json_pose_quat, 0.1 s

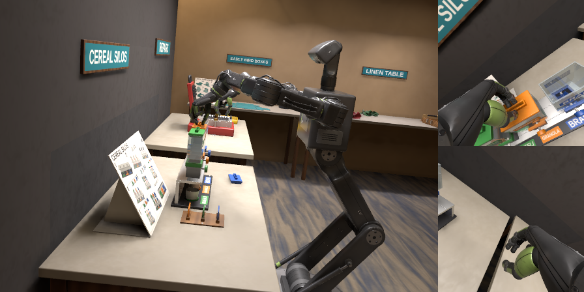R 467 -399 294, -1 0 -100, 100 -6 -1, 22, tips 15 28 124, 24 65 125, 6 66 125, -10 40 66, -22 39 60. L 562 69 315, -1 -2 -100, -100 -1 1, 10, tips 15 -37 125, 24 -61 126, 6 -61 125, -10 -43 56, -22 -42 51. Base. Camera 473 1771 605, 0 -97 -22, -99 -2 10
{"right": {"position": [0.467, -0.399, 0.294], "rotation": [0.002, -0.726, -0.687, 0.004], "gripper": 0.022, "thumb": [0.015, 0.028, 0.124], "index": [0.024, 0.065, 0.125], "middle": [0.006, 0.066, 0.125], "ring": [-0.010, 0.040, 0.066], "little": [-0.022, 0.039, 0.060]}, "left": {"position": [0.562, 0.069, 0.315], "rotation": [0.010, 0.709, -0.705, 0.004], "gripper": 0.010, "thumb": [0.015, -0.037, 0.125], "index": [0.024, -0.061, 0.126], "middle": [0.006, -0.061, 0.125], "ring": [-0.010, -0.043, 0.056], "little": [-0.022, -0.042, 0.051]}, "base": [0.000, 0.000, 0.000]}

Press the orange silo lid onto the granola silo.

{"right": {"rotation": [0.001, -0.726, -0.687, 0.004], "index": [0.024, 0.066, 0.126]}, "left": {"position": [0.562, 0.069, 0.317], "gripper": 0.019, "thumb": [0.015, -0.030, 0.125], "index": [0.024, -0.067, 0.126], "middle": [0.006, -0.068, 0.125], "ring": [-0.010, -0.043, 0.057], "little": [-0.021, -0.041, 0.052]}}
